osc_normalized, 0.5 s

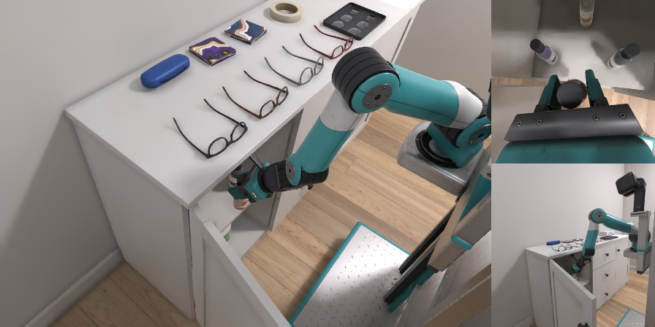R 611 228 613, 69 17 -71, 25 -97 0, 41. Camera 262 741 1423, 36 -55 -75, -78 -62 8

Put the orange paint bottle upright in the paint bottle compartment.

[0.275, 0.000, -0.295, 0.007, -0.030, -0.139, 0.36]
